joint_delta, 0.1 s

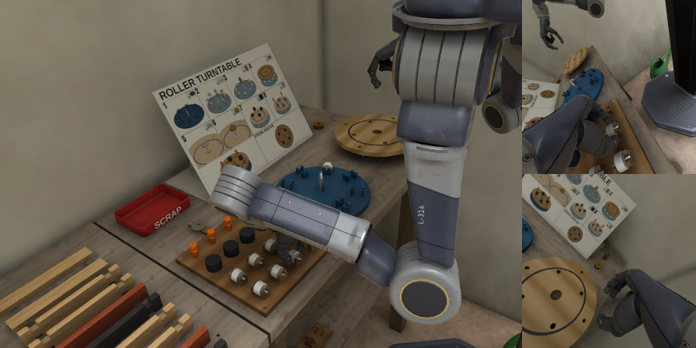R joints 66 27 -37 108 38 -95 -24, 442 -351 952, 0 0 -100, 98 22 0, 40, tips 15 20 124, 24 74 125, 6 74 125, -10 40 66, -21 39 60. L joints 102 12 -79 104 51 -113 -94, 308 244 832, 0 0 -100, -4 100 0, 10, tips 15 -29 125, 15 -64 126, 7 -44 69, -9 -40 62, -21 -40 56. Torso joints 614. Base. Camera -106 714 1413, 61 -59 -53, -74 -67 -9

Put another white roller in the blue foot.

R500500500500500500500501t499499500i501500500m500500500r500501500l500500500 L501501499500501501501490t501495499i500506499m500500499r499499499l500500499 B500500500
